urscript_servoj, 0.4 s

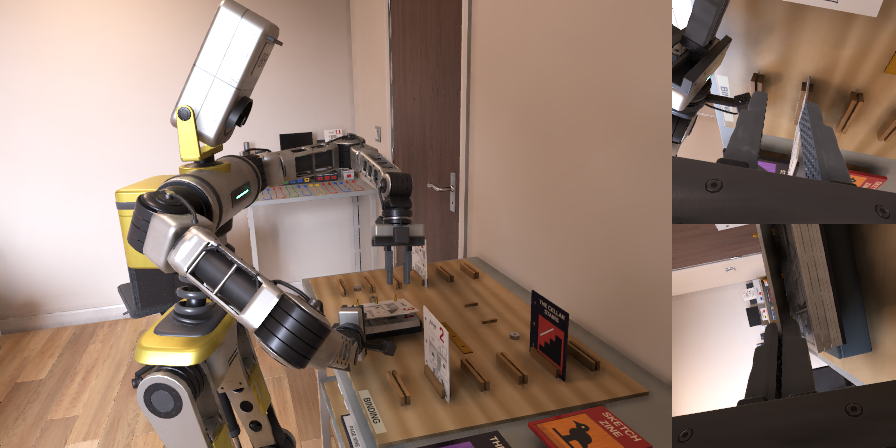R joints 66 28 -121 99 -116 -26 -101, 337 88 76, 10 98 -15, 5 -15 -99, 1. L joints 97 40 -102 107 -79 62 -12, 425 74 182, 1 -35 -94, 97 24 -8, 26. Torso joints 466. Base. Camera 458 -946 604, -16 95 -27, 99 15 -5
servoj([1.1484, 0.4918, -2.1036, 1.7353, -2.0175, -0.4522, -1.7559]) # right
rq_move(252) # right
servoj([1.6853, 0.7019, -1.7853, 1.8657, -1.3721, 1.0822, -0.2141]) # left
rq_move(194) # left
set_torso([0.466])
set_base([0.000, 0.000, 0.0000])

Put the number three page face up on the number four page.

servoj([1.1494, 0.4940, -2.1016, 1.7394, -2.0152, -0.4487, -1.7585]) # right
rq_move(255) # right
servoj([1.6818, 0.4662, -1.7856, 1.6790, -1.4499, 0.9759, -0.0561]) # left
set_base([0.000, 0.000, 0.0001])
